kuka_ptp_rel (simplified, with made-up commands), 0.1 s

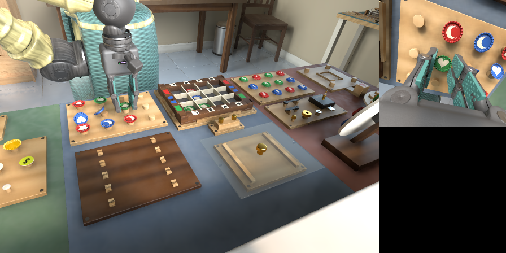R joints 151 35 59 125 -45 -75 70, 490 -65 35, 0 0 -100, 0 -100 0, 30. Torso joints 205. Camera 1049 -156 381, -70 37 -61, 41 91 7

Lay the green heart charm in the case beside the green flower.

PTP_REL {A1 0.12, A2 -0.96, A3 0.48, A4 -1.14, A5 0.83, A6 -0.37, A7 -0.16}
GRIP(25.1)
